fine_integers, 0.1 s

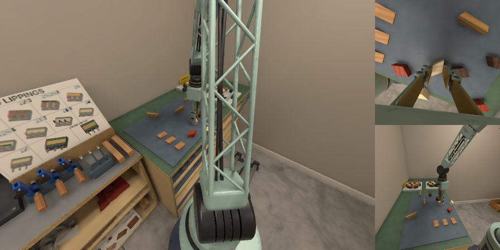R 427 -442 59, 0 1 -100, 30 -96 -1, 35. Base. Head -52 41. Camera 32 144 601, 47 -59 -66, -79 -62 0
42739,-44230,5856,-30952,-4692,-24,3502,0,0,0,-9054,7162

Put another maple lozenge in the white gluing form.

42740,-44230,7157,-30961,-4698,-36,2943,-8,6,1,-9047,7166
